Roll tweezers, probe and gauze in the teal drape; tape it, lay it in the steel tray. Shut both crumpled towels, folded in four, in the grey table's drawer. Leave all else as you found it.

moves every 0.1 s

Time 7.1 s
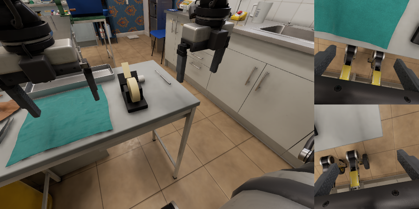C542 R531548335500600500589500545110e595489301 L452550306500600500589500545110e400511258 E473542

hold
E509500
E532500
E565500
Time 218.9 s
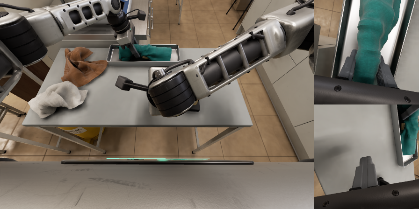C562 R498589305483580558500441581000e571532304 L479607369532595506500507400034e430542302 E500562

hold
L500501500
hold
hold
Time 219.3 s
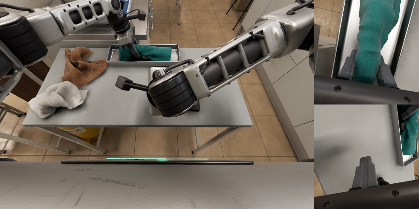C562 R498589305483580558500441581000e571532304 L479607369532595506500507400034e430542302 E500562

hold
L500503500
L501506500501500501500
L501507500
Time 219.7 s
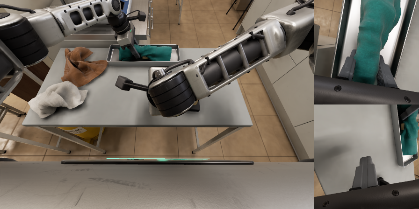C562 R498589305483580558500441581000e571532304 L479608369531595507500507400034e431542302 E500562

L500507500
hold
L501502500500499501507
L501501500500499500507
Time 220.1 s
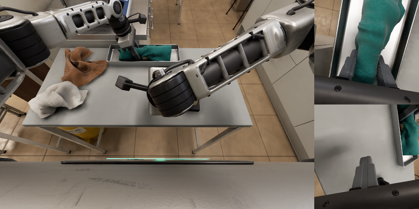C562 R498589305483580558500441581000e571532304 L479610369531595507500507400033e431543302 E500562

L500500500500500500500
hold
hold
hold
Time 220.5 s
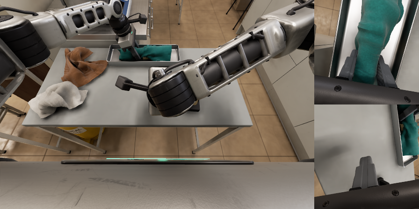C562 R498589305483580558500441581000e571532304 L479610369530595507501507400033e431543302 E500562

L500500501500500500510
L500500501500500500508
hold
hold
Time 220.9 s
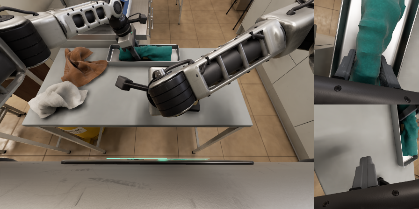C562 R498589305483580558500441581000e571532304 L479610369530595507501507400041e431543302 E500562

L500500500500500500509
hold
hold
hold
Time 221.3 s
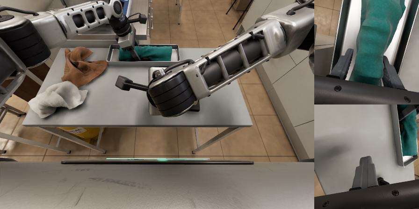C562 R498589305483580558500441581000e571532304 L479610369530595507501507400050e431543302 E500562

hold
hold
L500498500
L499495500
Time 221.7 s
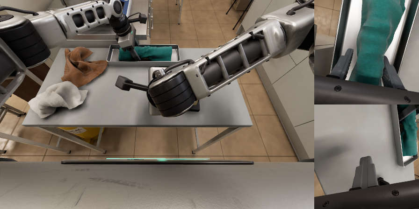C562 R498589305483580558500441581000e571532304 L479610369530595507501507400050e431543302 E500562

L497491500
L496488499
L495485499
L495484499
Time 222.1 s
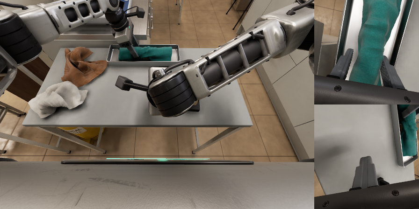C562 R498589305483580558500441581000e571532304 L477604369530595507501508400050e428541301 E500562

L495485498
L494486497
L493486496
L493486495
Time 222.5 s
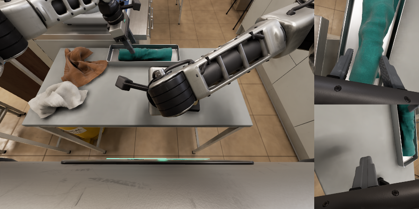C562 R498589305483580558500441581000e571532304 L475597367530595507501508400050e424538301 E500562

L493486494
L493487493e487490497
L493488492
L493490492
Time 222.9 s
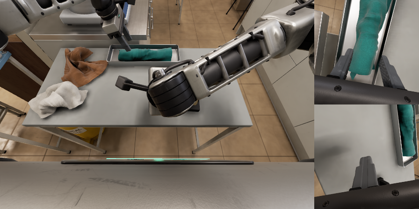C562 R498589305483580558500441581000e571532304 L471592364530595507501507400050e417534299 E500562

L495493494
L497495497
hold
L500499499
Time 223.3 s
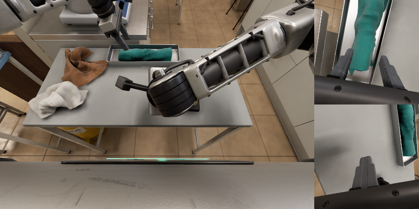C562 R498589305483580558500441581000e571532304 L470590363530595507501507400050e415533298 E500562

L500500499
hold
hold
hold
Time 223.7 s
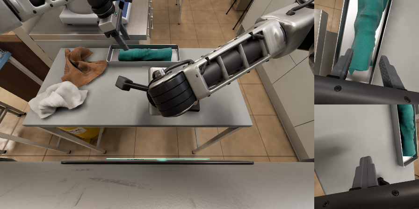C562 R498589305483580558500441581000e571532304 L470590362530595507501507400050e415533298 E500562

hold
hold
R502499501 L498499499
R505498502499500500500 L496498498
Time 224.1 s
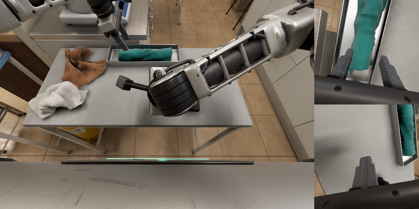C562 R498589305483580558500441581000e572532304 L470590362530595507501507400050e414533298 E500562

R509496503498500500500 L494496498499500501500
R512494505498500500500 L491494496
R517492506497500500500 L487491494500500502500
R522490507496500500500 L483489492499500502500
